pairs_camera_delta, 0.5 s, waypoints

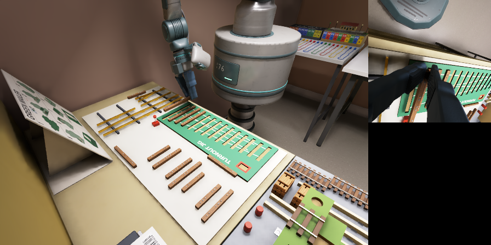R 34 -105 787, 27 91 32, 62 9 -78, 8. Base. Camera 1126, -2 -80 -60

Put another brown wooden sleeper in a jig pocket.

position x=-11 y=+10 z=-1 rotation rx=+0.2 ry=-0.4 rz=-0.3 grip=-1 | base forward=+0 left=+0 turn_left=+0.0
